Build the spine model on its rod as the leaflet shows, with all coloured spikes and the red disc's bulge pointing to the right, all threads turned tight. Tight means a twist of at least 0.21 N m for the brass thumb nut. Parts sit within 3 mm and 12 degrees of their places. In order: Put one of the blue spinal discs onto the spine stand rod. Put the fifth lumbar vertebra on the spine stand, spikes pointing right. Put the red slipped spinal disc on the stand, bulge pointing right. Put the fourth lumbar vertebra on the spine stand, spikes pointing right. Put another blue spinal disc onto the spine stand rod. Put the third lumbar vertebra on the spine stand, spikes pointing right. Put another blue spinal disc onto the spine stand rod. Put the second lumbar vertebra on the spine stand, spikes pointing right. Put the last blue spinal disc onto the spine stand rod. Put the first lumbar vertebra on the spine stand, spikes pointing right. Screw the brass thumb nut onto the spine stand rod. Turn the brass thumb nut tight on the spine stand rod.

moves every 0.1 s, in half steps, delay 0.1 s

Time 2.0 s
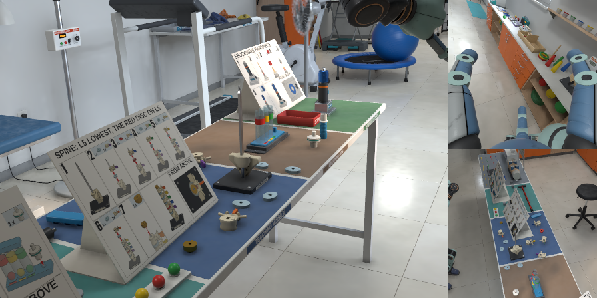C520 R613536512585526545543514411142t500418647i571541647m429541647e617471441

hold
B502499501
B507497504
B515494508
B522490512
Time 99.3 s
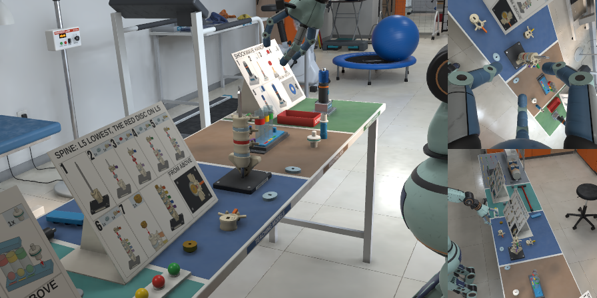C520 R534555569452584524500473596071t500456646i537522646m462522647e637470517

hold
hold
R490522501499498498500
R480546502500496494500
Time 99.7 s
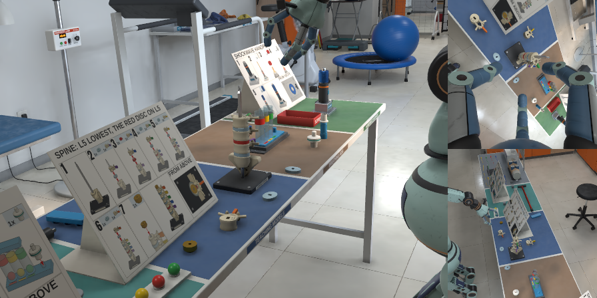C520 R534555569452584524500472596071t500456646i537522646m462522647e637470517

R464572505496488480500
R456594508495482470500
R460610506500476473500
R471614503505470484500
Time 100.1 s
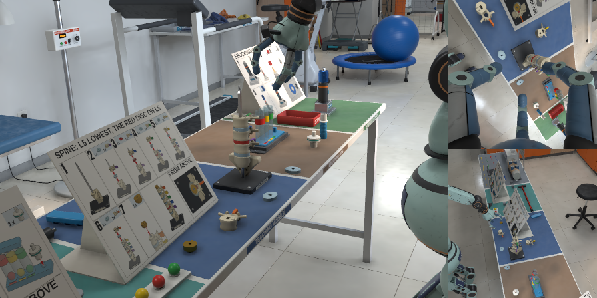C520 R527573570464592518486476596071t500456646i537522646m462522647e620469526

R492612500510468493500
R506614500511468494500
R510616499507466489500
R508616500505466482500
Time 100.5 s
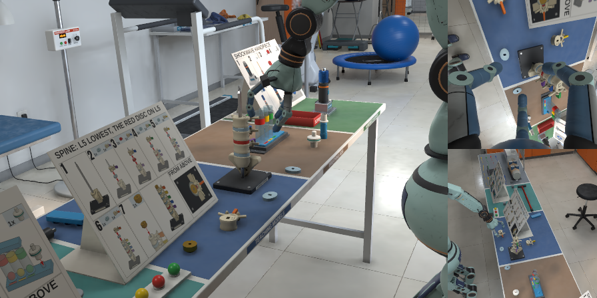C520 R525599570468593516461472588071t500456646i537522646m462522647e599472536

R504616501497468470500
R500616500487470460500
R498616501485472461500
R501612502488476468500
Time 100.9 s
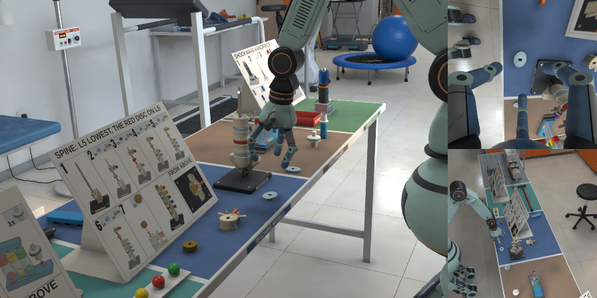C520 R526625570489599505436489576071t500456646i537522646m462522647e576484547

R501586502492486482500
R502554499
R502528499
hold
